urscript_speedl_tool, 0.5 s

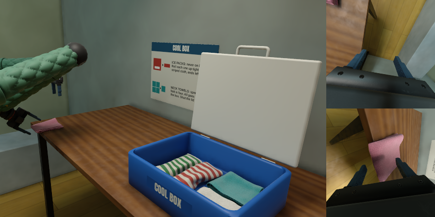R -727 499 1319, 57 64 51, 48 -76 43, 83. L -724 379 1657, 0 100 0, -72 0 70, 79. Camera 525, 1 27 96, 100 -3 0

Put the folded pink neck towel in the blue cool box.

speedl(in_tool([-0.003, -0.002, 0.002, 0.00, 0.00, 0.00]), a=5) # right
rq_move(63) # right
speedl(in_tool([0.001, -0.003, -0.001, 0.00, 0.00, 0.00]), a=5) # left
rq_move(71) # left
